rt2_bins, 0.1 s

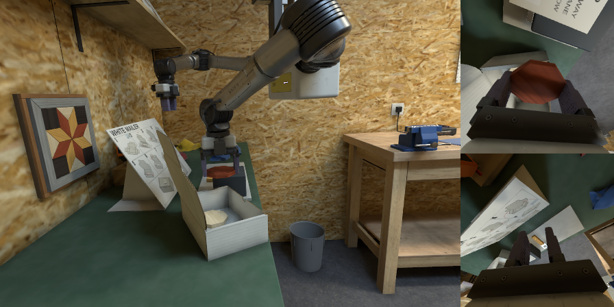R 553 -150 306, 0 0 -100, -67 -74 0, 30. L 415 308 131, 0 -1 -100, -100 9 0, 82. Base. Camera 528 1013 343, -20 -95 -22, -98 21 -6

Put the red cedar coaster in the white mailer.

0 128 128 128 128 128 128 174 131 148 125 128 128 138 59 128 128 128
